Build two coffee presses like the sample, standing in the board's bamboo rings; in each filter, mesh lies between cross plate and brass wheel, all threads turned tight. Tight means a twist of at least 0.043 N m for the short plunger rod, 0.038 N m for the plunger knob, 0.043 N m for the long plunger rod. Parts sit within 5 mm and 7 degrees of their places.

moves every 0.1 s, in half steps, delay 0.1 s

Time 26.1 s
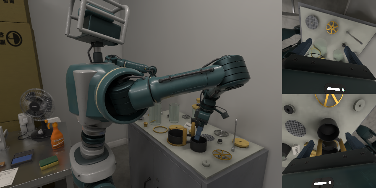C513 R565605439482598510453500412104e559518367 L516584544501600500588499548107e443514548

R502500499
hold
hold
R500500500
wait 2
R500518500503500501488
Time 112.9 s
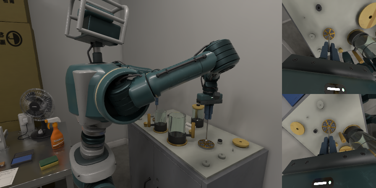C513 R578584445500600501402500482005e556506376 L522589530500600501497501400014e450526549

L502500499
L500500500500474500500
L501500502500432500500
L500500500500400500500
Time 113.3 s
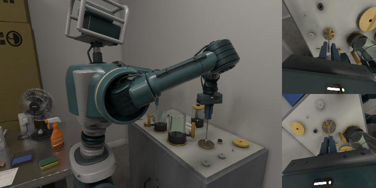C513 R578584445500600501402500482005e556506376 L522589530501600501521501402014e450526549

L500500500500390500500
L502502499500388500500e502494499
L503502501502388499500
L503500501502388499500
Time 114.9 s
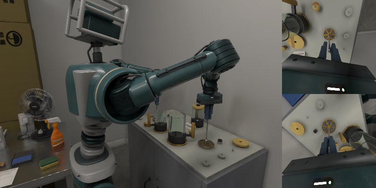C513 R578584445500600501402500482005e556506376 L522589530501600500462500592014e450522548

L501500502500388500500e499488498
L501500502502390499500
L502500499502390499500
L502500499500388500500
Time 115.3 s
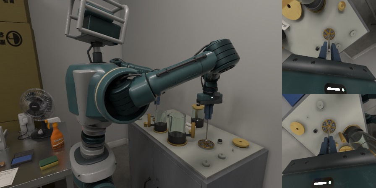C513 R578584445500600501402500482005e556506376 L522589530501600501406501534014e450521548

L501500502500388500500
L501500502500388500500e501488497
L501500502500388500500
L500500500500414500500
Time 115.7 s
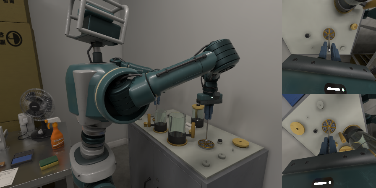C513 R578584445500600501402500482005e556506376 L522588530501600501416501446014e451519547

L500502500500458500500
hold
hold
L500500500500500500486
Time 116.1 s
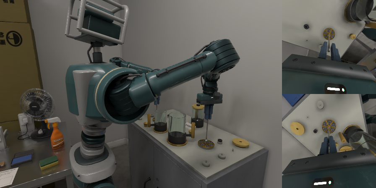C513 R578584445500600501402500482005e556506376 L522588530501600501422501438014e451519547

hold
hold
hold
L503500501
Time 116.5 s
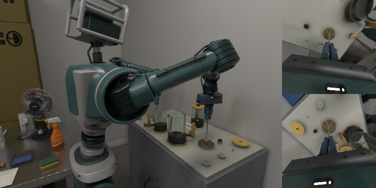C513 R578584445500600501402500482005e556506376 L522588530501600501422502438005e450519547

hold
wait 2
L500504500
L500508500500508500500
L500508500500546500500
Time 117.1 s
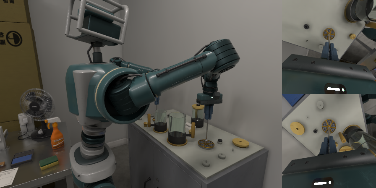C513 R578584445500600501402500482005e556506376 L522588530501600501421502438005e451519547

L502508499498588501500
L502508499498608501500
L500508500498612501500e498504501
L500508500498614501500
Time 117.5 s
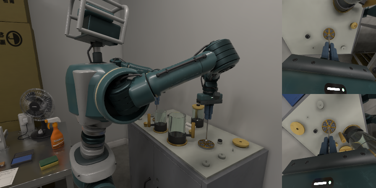C513 R578584445500600501402500482005e556506376 L522588530501600501400501496005e451520548

L502508499498614501500
L500508500498614501500
L499508498498612501500
L499508498498612501500e498504501
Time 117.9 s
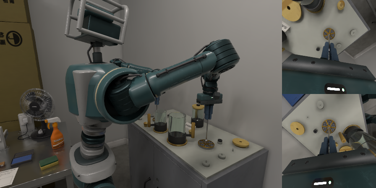C513 R578584445500600501402500482005e556506376 L522588530501600500430500572005e450522548

L499508498498614501500e500500500
L499508498499614503500
L499508498499612503500
L500508500498612501500
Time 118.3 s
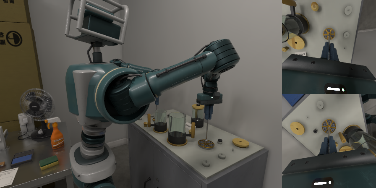C513 R578584445500600501402500482005e556506376 L522588530501600501506499600005e451523548

L498508501498614501500
L500508500499614503500e498504501
L499508498499612503500e500500500
L499508498501612502500e498504501
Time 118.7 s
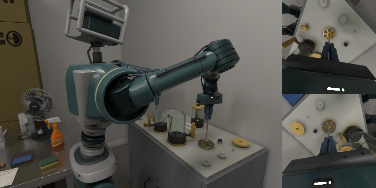C513 R578584445500600501402500482005e556506376 L522588530501600500578499562005e450524548

L500508500499614503500e498506501
L498510501499614503500e498506501
L500510500499614503500e498504501
L500510500501612502500
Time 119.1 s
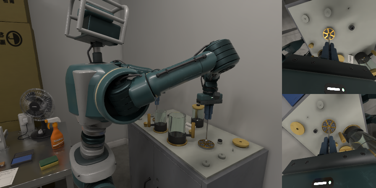C513 R578584445500600501402500482005e556506376 L522588530501600501599499484005e450524548

L500510500501614502500
L500510500498614501500
L501510502498614501500
L500510500500612500500e498506501
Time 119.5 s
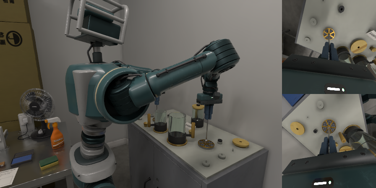C513 R578584445500600501402501482005e556506376 L522588530501600501555500416005e450526549

L500510500500604500500
L500510500500568500500
hold
L500510500500506500500
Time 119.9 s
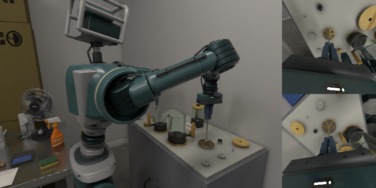C513 R578584445500600501402500482005e556506376 L522589530501600501498501400005e450526549

hold
hold
L500510500500500500510
L500510500500500500509
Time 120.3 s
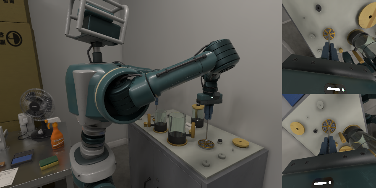C513 R578584445500600501402501482005e556506376 L522589530501600501497501400005e450526549

hold
hold
L503500501500492500500
L503500501500456500500
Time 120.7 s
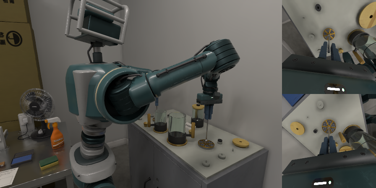C513 R578584445500600501402500482005e556506376 L522590530501600501497501400014e450527549

L500500500500418500500e502492499
L500500500500398500500
L502498499500394500500
L502500499500396500500
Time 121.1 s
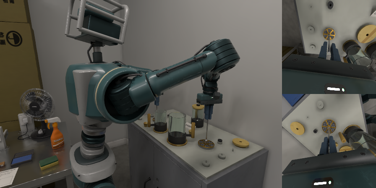C513 R578584445500600501402500482005e556506376 L522590530501600501555500416014e450526549

L501500502500396500500e503492498
L501500502500394500500
L503498501500394500500
L502500499500394500500
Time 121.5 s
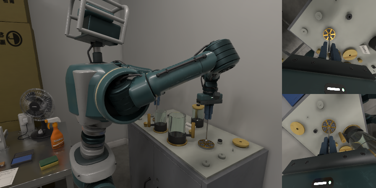C513 R578584445500600501402500482005e556506376 L522589530500600500598500479014e450525548

L500500500500394500500
L500500500502396499500e502494499
L501500502500396500500
L503500501500396500500
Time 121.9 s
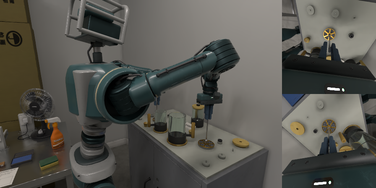C513 R578584445500600501402500482005e556506376 L522589530501600501584499554014e450524548

L501502502500394500500e503492498
L500500500500394500500
L502500499500394500500
L503500501500394500500
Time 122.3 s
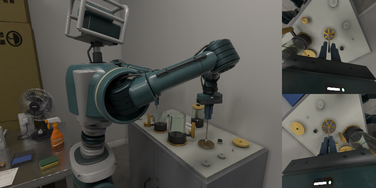C513 R578584445500600501402500482005e556506376 L522589530501600500521500598014e450523548

L501500502500394500500
L501500502500396500500e499488498
L501500502501396502500
L502500499501394502500
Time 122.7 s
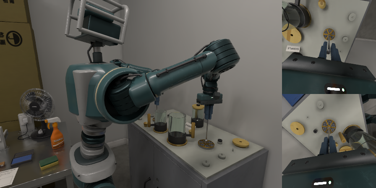C513 R578584445500600501402500482005e556506376 L522589530501600500446501584014e451521548

L500500500502402499500
L501500502502438499500
hold
hold
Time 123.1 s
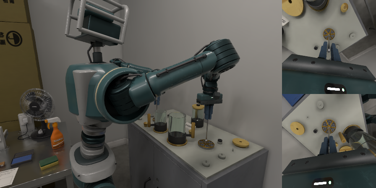C513 R578584445500600501402500482005e556506376 L522589530501600501409501541014e451521548

L500502500498500501486
hold
hold
hold
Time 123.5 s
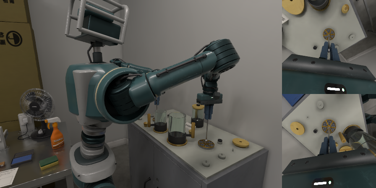C513 R578584445500600501402500482005e556506376 L522589530501600500409501541006e451521548

hold
hold
L503504501
L503508501500508500500
L502510499500544500500
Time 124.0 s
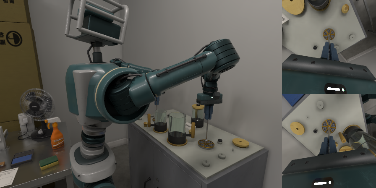C513 R578584445500600502402501482005e556506376 L522589530501600500410501543005e451521548

L500510500500582500500
L500510500500600500500e498504501
L502510499500604500500e498504501
L502510499500606500500e498506501
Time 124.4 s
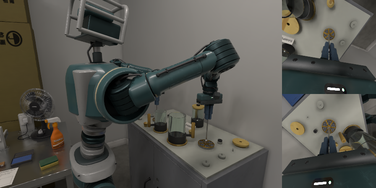C513 R578584445500600502402501482005e556506376 L522589530501600500456500590005e451522548

L502510499500606500500e503510501
L502510499498604501500e503508501
L502510499498604501500e503508501
L502510499498606501500e497508502
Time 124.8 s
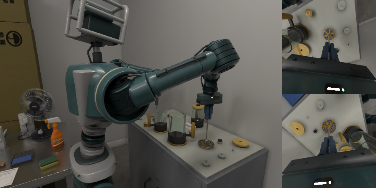C513 R578584445500600501402501482005e556506376 L522589530500600501539499592005e451523548

L500510500498606501500e497508502
L500510500498606501500e497508502
L501510497498606501500e497508502
L501510497498606501500e498506501
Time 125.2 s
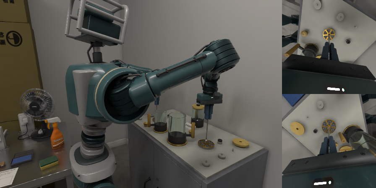C513 R578584445500600501402501482005e556506376 L522589530501600501592499538005e450524548

L501510497498606501500e498506501
L499510498498604501500e498506501
L499510498498604501500
L499510498499606503500
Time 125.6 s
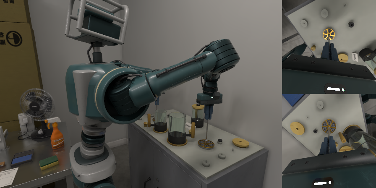C513 R578584445500600501402500482005e556506376 L522589530501600501596499472005e450525549

L501510497499606503500
L499510498499606503500
L499510498499606503500e500500500
L498510501499604503500
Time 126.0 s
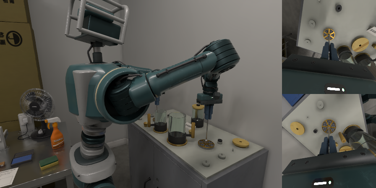C513 R578584445500600502402500482005e556506376 L522589530501600501549500413005e450526549

L498510501499598503500
L498510501501564502500
hold
hold
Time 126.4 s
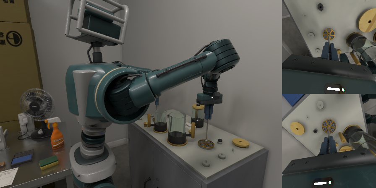C513 R578584445500600502402500482005e556506376 L522589530502600501505501400005e450526549

hold
L499480503
L498450501
L502416499
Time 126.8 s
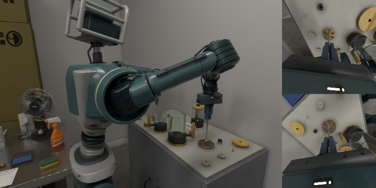C513 R578584445500600501402500482005e556506376 L522584530501600501504501400005e450524549

L503402493
L504400481e505454490
L503404465
L504416445500494500500
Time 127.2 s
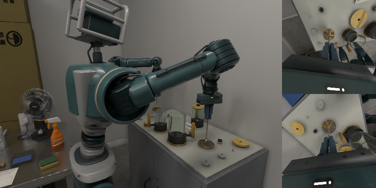C513 R578584445500600501402500482005e556506376 L522563526501600501504501400005e450515547

L507432426500488500500
L508448414500486500500
L510460405500486500500e537464473
L508472406500486500500e538466470
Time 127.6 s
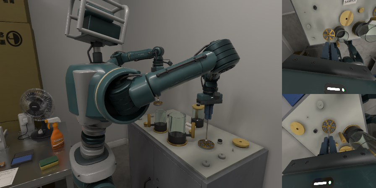C513 R578584445500600501402500482005e556506376 L523551508501600501514501401005e458508542

L507478416500486500500e536472471
L506494436499490498500e529484479
L505514456e520496487
L504534476e512508497
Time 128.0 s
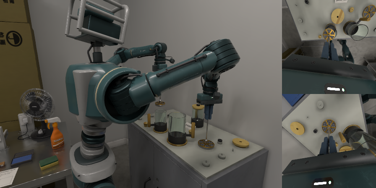C513 R578584445500600501402500482005e556506376 L524550493502600501521501402005e464504537

L502542492
L502528499
L500510500
hold
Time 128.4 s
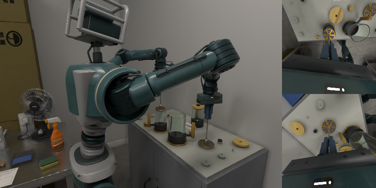C513 R578584445500600501402500482005e556506376 L524556492502600501521501402005e465506537

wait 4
L503500501
hold
L503500501
hold
hold
L502504499
L502506499
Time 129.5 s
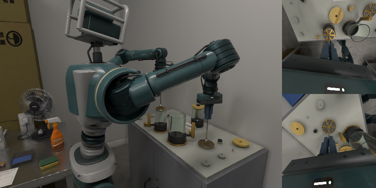C513 R578584445500600501402500482005e556506376 L525556492502600501521501402005e465506537

hold
hold
hold
L503506501
L503512501
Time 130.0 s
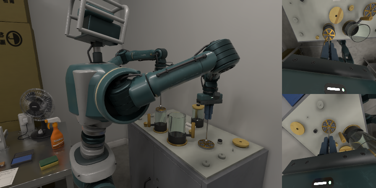C513 R578584445500600501402500482005e556506376 L525556492502600501521501402005e465507537

L500510500
hold
hold
hold
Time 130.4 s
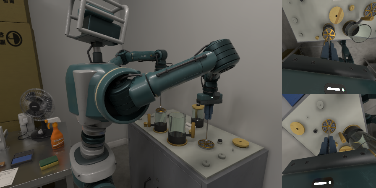C513 R578584445500600501402500482005e556506376 L525558492502600501521501402005e465507538

L503522501
L503548501
L500564500
L501566502
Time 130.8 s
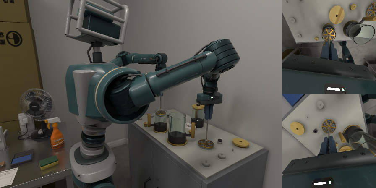C513 R578584445500600501402500482005e556506376 L525566492502600501521501402005e466511539

L501568502e507522503
L500568500
L502560499
L500552500
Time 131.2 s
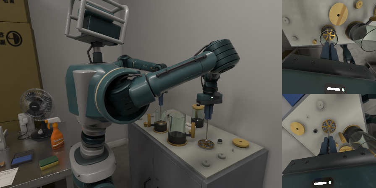C513 R578584445500600501402500482005e556506376 L525581492502600501521501402005e468517539

L500538500
L501524502
hold
L503502501500500500510
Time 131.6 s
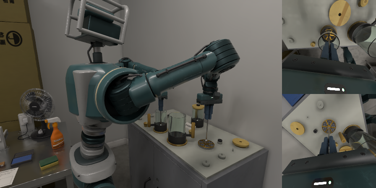C513 R578584445500600501402500482005e556506376 L525587492502600501521500402005e468520540

hold
hold
hold
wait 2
R502480499 L500478500
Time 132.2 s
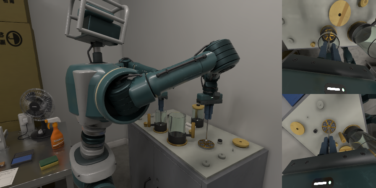C513 R578584445500600501402500482005e556506376 L525587492502600501521500402015e468520540

R502450499 L500454500
R500416500 L500438500
R497398499 L497440502
R500392500 L493452512
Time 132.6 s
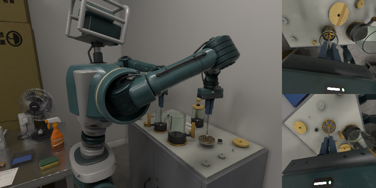C513 R578572445500600501402500482005e553500374 L525577492502600501521500402015e467515540

R500392500 L486466523
R497394502 L477476539
R489398505500498500500 L472478549e453490519
R472408511500486500500 L474482548
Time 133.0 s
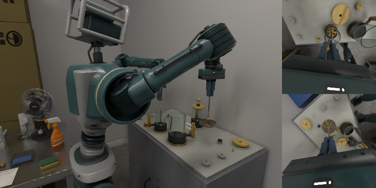C513 R578548445500600501402500482005e549492375 L521569498502600501521500402015e459513543

R456422517500470500500 L477486539
R437444524502452499500 L488494522
R420464528502438499500 L495498508
R408480531500432500500
